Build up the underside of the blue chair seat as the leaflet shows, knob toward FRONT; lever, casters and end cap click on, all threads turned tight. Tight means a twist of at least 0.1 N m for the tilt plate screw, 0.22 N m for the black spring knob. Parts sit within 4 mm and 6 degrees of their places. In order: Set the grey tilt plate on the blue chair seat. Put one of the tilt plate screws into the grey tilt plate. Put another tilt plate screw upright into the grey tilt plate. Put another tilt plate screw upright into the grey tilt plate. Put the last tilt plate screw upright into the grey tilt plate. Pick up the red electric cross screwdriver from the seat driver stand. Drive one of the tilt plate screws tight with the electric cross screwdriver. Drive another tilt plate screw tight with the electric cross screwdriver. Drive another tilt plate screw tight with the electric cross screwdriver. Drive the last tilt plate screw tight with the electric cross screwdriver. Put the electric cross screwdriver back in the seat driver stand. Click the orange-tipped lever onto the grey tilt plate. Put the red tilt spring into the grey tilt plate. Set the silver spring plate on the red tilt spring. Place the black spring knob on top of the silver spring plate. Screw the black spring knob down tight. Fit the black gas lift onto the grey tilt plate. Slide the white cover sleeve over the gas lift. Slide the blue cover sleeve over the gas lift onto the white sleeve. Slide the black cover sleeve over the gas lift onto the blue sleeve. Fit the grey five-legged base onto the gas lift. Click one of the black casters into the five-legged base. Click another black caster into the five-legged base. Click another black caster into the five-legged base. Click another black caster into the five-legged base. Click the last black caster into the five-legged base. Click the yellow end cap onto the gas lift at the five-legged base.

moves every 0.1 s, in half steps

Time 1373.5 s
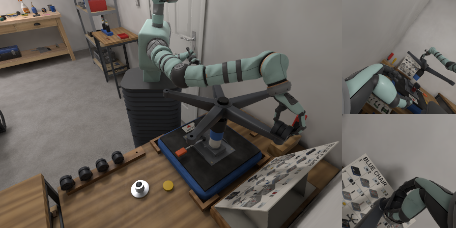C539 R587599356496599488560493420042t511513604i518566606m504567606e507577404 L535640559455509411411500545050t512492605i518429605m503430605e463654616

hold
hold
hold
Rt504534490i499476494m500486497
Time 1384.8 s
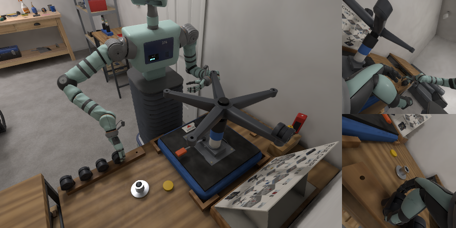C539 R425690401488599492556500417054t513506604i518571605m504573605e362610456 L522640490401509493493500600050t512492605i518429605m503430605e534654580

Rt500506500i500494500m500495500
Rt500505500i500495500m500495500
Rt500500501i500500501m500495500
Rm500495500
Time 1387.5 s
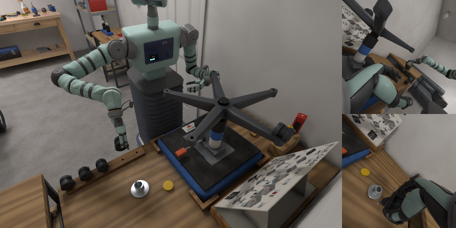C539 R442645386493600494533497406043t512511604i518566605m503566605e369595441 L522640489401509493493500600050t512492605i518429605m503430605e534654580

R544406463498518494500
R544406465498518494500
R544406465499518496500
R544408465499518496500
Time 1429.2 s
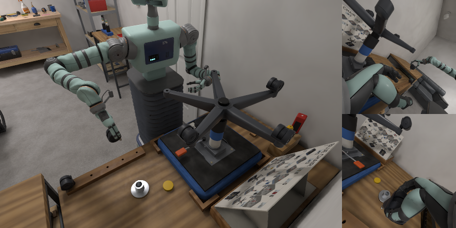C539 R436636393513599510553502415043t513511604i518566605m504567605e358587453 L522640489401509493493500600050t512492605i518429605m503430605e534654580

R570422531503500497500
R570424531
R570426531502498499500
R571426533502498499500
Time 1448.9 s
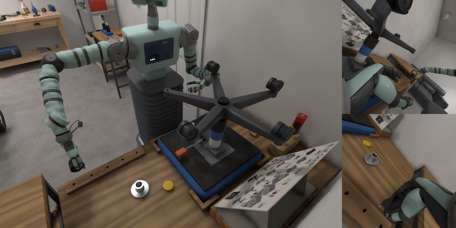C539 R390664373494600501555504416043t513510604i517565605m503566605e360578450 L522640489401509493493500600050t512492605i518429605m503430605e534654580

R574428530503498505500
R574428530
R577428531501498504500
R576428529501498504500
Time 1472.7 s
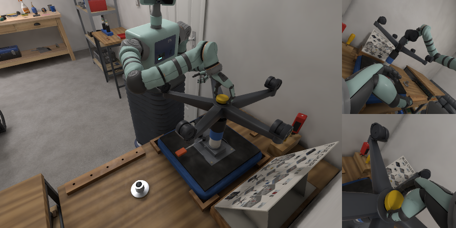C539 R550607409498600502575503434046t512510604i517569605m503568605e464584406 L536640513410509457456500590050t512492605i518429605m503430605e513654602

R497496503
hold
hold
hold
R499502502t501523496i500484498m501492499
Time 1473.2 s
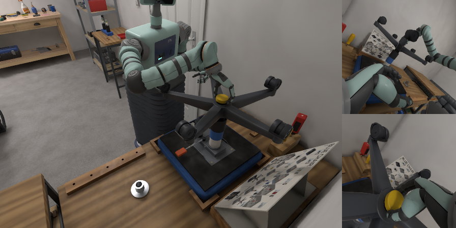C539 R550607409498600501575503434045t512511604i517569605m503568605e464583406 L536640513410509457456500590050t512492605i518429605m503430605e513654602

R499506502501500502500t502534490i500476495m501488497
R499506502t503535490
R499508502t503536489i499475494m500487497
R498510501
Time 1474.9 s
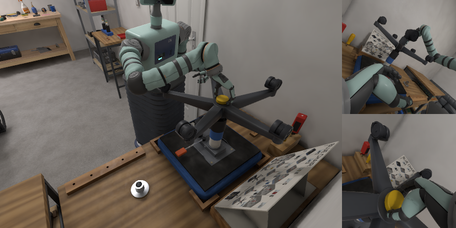C539 R551608409497600502576504435044t512511605i518568605m503567604e465585406 L536640513410509457456500590050t512492605i518429605m503430605e513654602

hold
hold
hold
hold
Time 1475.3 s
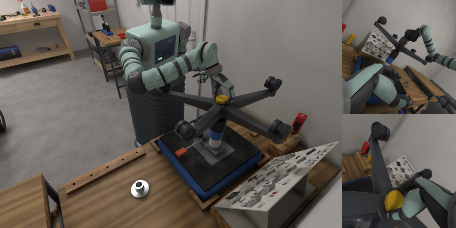C539 R550608409497600502576504435044t512511605i518568605m503567605e464585406 L536640513410509457456500590050t512492605i518429605m503430605e513654602

R499496502500500500500
hold
Rt503536489i499476495
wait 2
R499496502500500500500
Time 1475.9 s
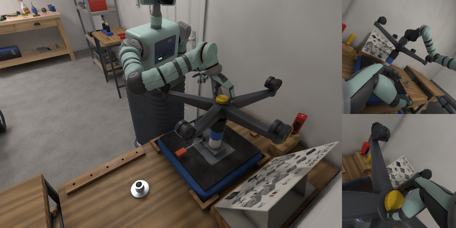C539 R550608409498600502576503435044t511511605i518568605m503567605e464585406 L536640513410509457456500590050t512492605i518429605m503430605e513654602

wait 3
Rt502525495i500484498m500492499
Rt500506500i500496500m500498500
Rt500499500i500501500m500501500
Rt500499500i500501500m500501500
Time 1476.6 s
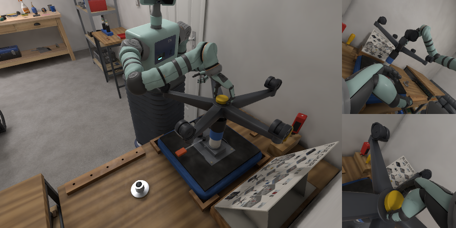C539 R550608409498600502576503435047t511509605i518569605m503568605e464585406 L536640513410509457456500590050t512492605i518429605m503430605e513654602

Rt500499500i500502500m500502500
Rt500498500i500502500m500502500
Rt501492499i500506500m500507500
Rt501489499i500511500m500512500
Rt501491500i500510500
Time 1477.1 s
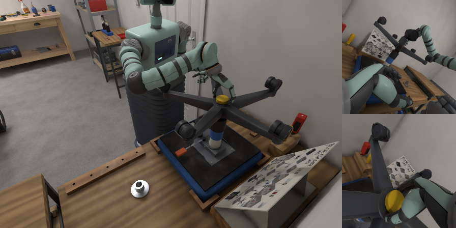C539 R550608409498600502576503435062t512502604i518577605m503577605e464585406 L536640513410509457456500590050t512492605i518429605m503430605e513654602

Ri500504500m500505500
Rm501500500
hold
Rt500501500m500499500
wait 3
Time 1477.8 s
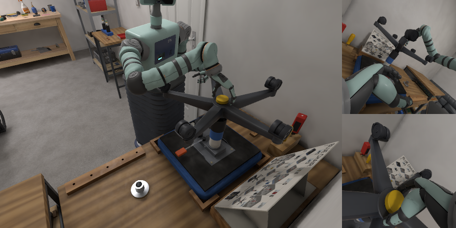C539 R550608409497600502576503435070t512498605i518581605m503581605e464585406 L536640513410509457456500590050t512492605i518429605m503430605e513654602

R498488501501500502500
R500474500503500503500
R500454500
R495438503
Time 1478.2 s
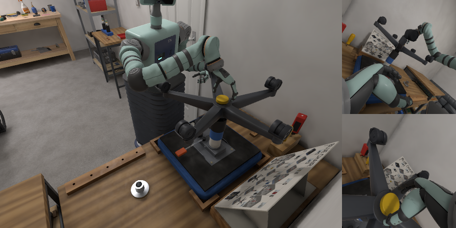C539 R551601409496600503576505435070t512498605i518581605m503581605e466581407 L536640513410509457456500590050t512492605i518429605m503430605e513654602

R475436515
R453440527
R435444536
R424448541499498498500
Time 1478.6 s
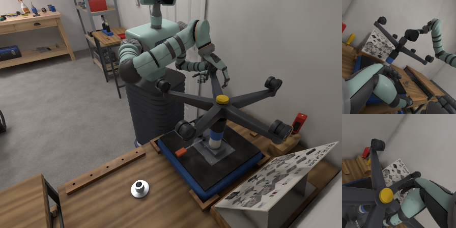C539 R540588415497600503576504435070t512498604i518581605m503581605e459572406 L536640513410509457457500590050t512492605i518429605m503430605e513654602

R419450545
R419452545500498500500
R421452544e439458506
R421452546500498500500e442462509
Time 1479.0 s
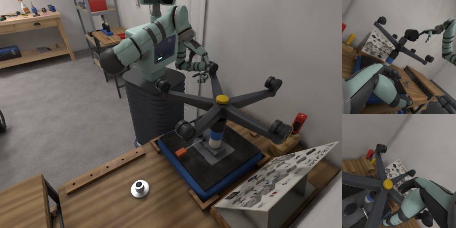C539 R522578424498600502577502436070t512498604i518581605m503581605e445562406 L536640513410509457457500590050t512492605i518429605m503430605e513654602

R421450546e438458515
R423452544500498500500e443460519
R441462535
R461474523
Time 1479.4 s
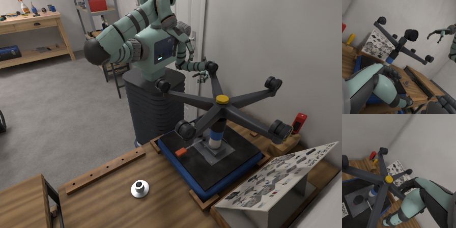C539 R509570432499600501578501437070t512498604i518581605m503581605e432554409 L536640513410509457456500590050t512492605i518429605m503430605e513654602

R480488512501500502500
hold
hold
hold
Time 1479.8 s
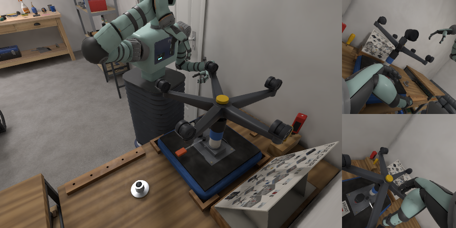C539 R506569433499600501578502437070t512498604i518581605m503581605e431553410 L536640513410509457456500590050t512492605i518429605m503430605e513654602

hold
hold
hold
hold
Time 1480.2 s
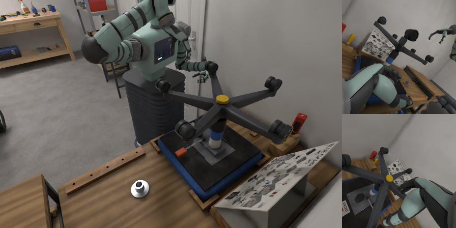C539 R506568433499600501578502437070t512498604i518581605m503581605e431553410 L536640513410509457456500590050t512492605i518429605m503430605e513654602

hold
hold
hold
hold
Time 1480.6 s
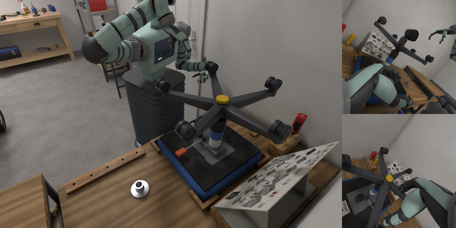C539 R506569433499600501578502437070t512498604i518581605m503581605e431553410 L536640513410509457456500590050t512492605i518429605m503430605e513654602

done
